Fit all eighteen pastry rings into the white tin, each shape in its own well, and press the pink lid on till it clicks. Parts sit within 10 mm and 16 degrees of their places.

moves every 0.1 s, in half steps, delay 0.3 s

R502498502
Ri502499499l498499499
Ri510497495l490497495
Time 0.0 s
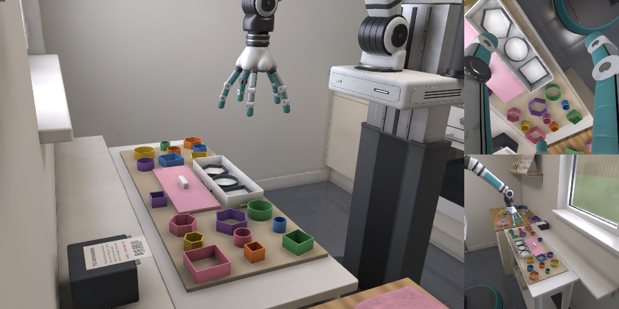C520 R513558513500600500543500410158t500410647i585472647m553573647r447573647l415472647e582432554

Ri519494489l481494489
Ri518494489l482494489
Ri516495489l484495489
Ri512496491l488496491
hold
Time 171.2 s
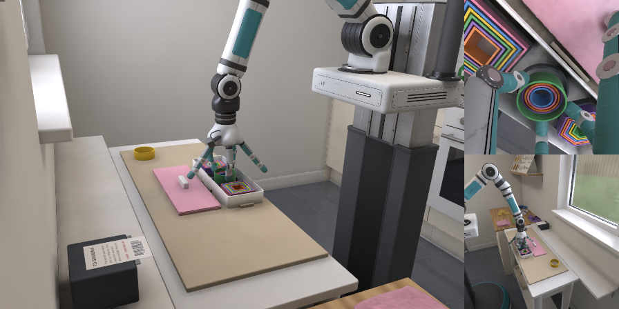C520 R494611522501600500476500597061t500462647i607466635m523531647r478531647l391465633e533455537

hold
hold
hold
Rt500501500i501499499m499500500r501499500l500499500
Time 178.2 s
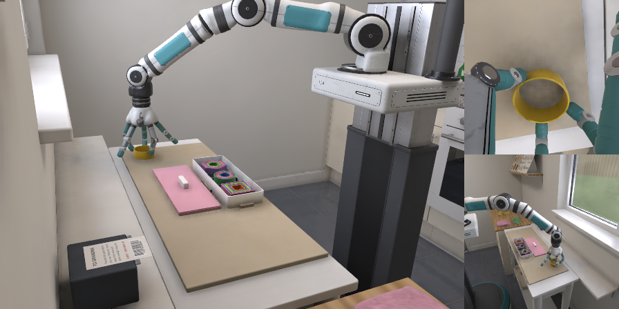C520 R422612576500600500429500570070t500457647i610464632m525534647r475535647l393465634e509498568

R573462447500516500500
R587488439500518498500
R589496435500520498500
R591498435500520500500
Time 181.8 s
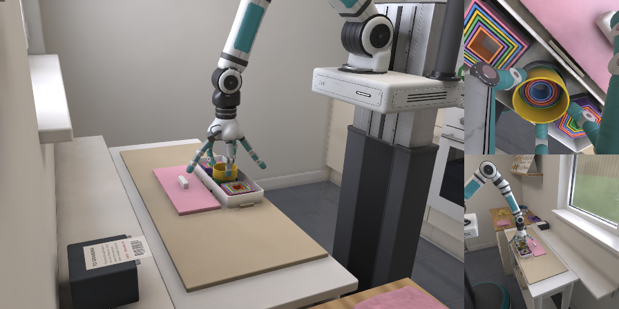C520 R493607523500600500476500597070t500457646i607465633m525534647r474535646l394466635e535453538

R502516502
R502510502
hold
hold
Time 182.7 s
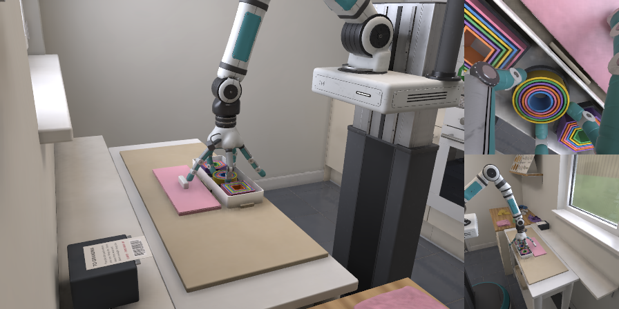C520 R493613523500600500476500597070t500457646i607465633m525534647r474535646l394466635e532457537

Rt500498500r499502500
Rm501501500
Rt500498500i502499499m502503500r499502500l498499498
Ri504499497l495498496
Ri504499497r499501500l496498496
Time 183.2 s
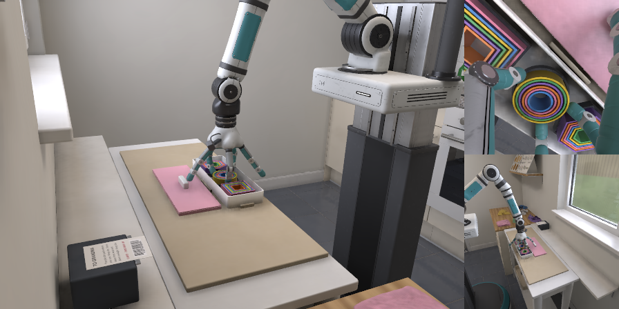C520 R493613523500600500476500597073t500455647i607465633m526535647r474536646l394466636e532457537

Rm500501499
R502492502i502499498l496499497
R502480502
R502468502
R502462502l496499497
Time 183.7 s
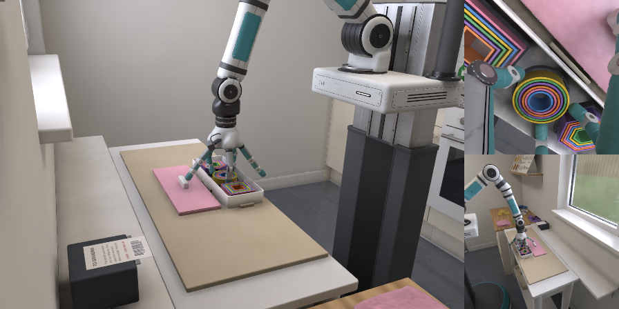C520 R493613523500600500476500597077t500453647i611464630m527538647r473538647l394465635e532457537

R500470500l496498496
R500486500i501500500
R500496502
hold
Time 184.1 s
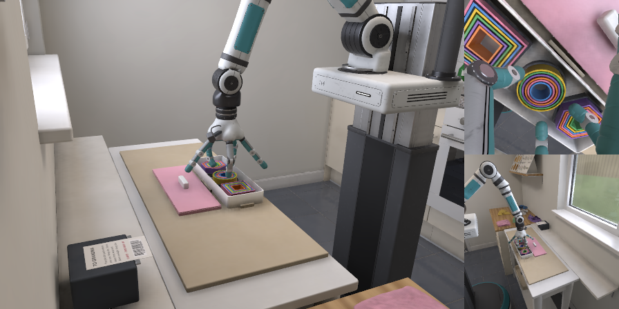C520 R494607523499600500476500597077t500453647i612464629m527538646r472538647l390465632e535453538

hold
R484496496500478500500t500504500m498498500r502497500
R467494489500454500500t500507500m496495500r504495500
R461492488500442500500t500510500m495492500r506492500
R463492490500440500500t500510500m494491500r507491500
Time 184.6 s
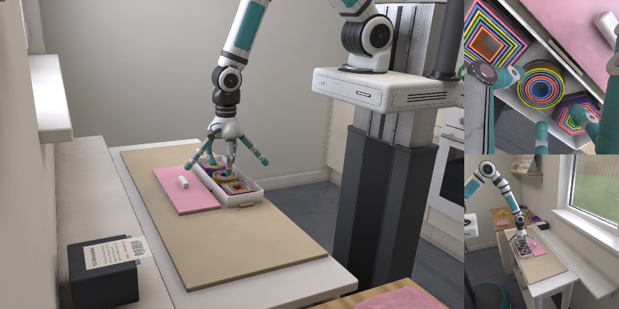C520 R493606523500600500476500597077t500453647i613463629m527538646r472538647l388463630e536452538

R465494490500438500500t500511500m493491500r507491500
R467494491498438500500t500511500m493491500r507491500
R469494491498438500500t500510500m493491500r506491500
R471494491500438502500t500505500m497496500r503496500
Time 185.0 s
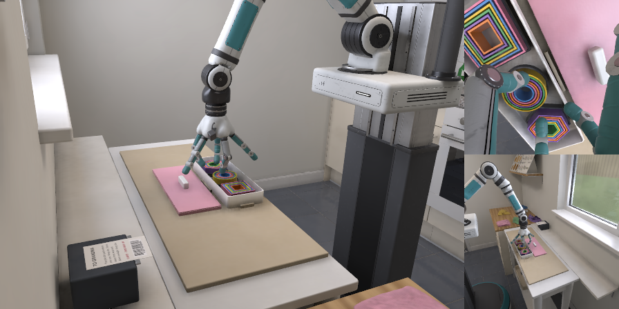C520 R486605520500600500440500580059t500463647i613464629m522531646r478530647l388463629e534454538

R471494491500438502500t500503500m497496500r503496500
R469494491500438500500t500502499i498500501m499499499r501498499l501501501
R469496491500438500500t500501500i499500500m500499500r501499500l499500500
R469498491500438500500t500502499m499499499r501499499
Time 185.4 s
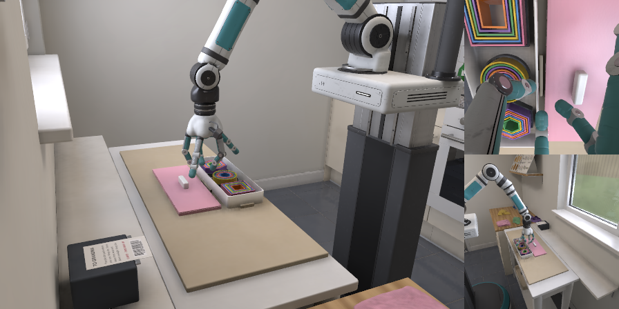C520 R479604518500600499413501550036t500475647i613464629m516522647r485521647l388463629e532456537

R465498490500438502500i499500501r501499500l502501502
R463502490500440502500t500499500i501500499m501500500r499500500l501500500
R469512491500450500500t500501500i500500501m500499500r500499500l501500500
R477518494500464500500i498501502l499500499
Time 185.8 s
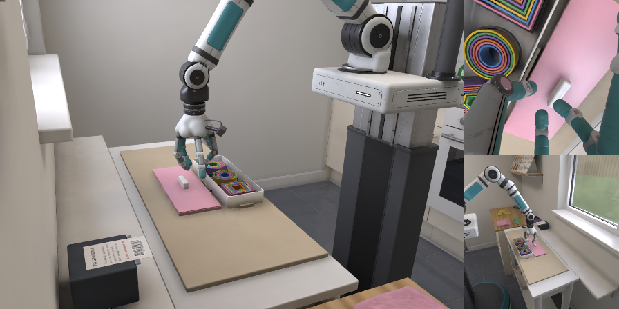C520 R472603516500600500400500499031t500477646i611464630m514520646r486519646l387463629e530459536

R488512498500480500500t500501500i497501503l499500499
R496502499i497501502
Rt500498501i504499496m500500501l494498494
Ri507498493
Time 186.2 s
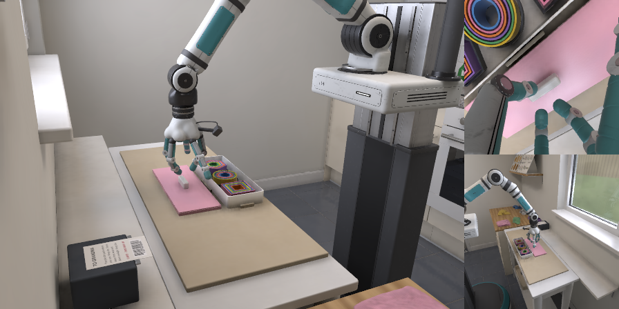C520 R465606513500600500407500463030t500478646i613463629m514519646r486518646l392465634e526465535

R502500502
R500510502l496499496
R500522500500502502500i504499496l496499496
R500528500
